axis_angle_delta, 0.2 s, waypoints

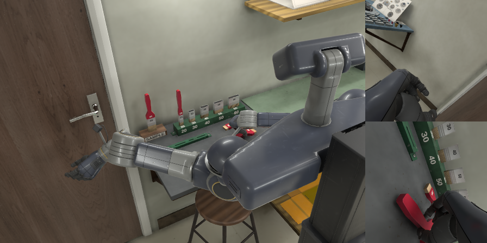R 538 -148 18, 9 -49 -87, 98 18 0, 6, tips 15 31 124, 16 61 125, 7 43 74, -10 40 66, -21 39 59. L 577 606 119, 58 68 -44, 77 -63 4, 18, tips 15 -24 125, 16 -70 126, 6 -44 74, -10 -40 66, -21 -39 59. Base. Camera -401 527 959, 74 -30 -60, -42 -90 -7

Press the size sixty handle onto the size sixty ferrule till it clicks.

right position: 0.1 0.0 1.7; rotation: 0.49 -0.53 -0.69 1.4; gripper: 0.0; thumb: 0.0 0.5 -0.1; index: 0.0 -0.4 -0.1; middle: 0.0 0.0 -0.2; ring: 0.0 0.0 -0.3; little: 0.1 0.0 -0.3
left position: 0.0 0.0 0.0; gripper: 1.7; thumb: 0.0 0.0 0.0; index: 0.0 0.0 0.0; middle: 0.0 0.0 0.0; ring: 0.0 0.0 0.0; little: 0.0 0.0 0.0
base: 0.0 0.0 0.0
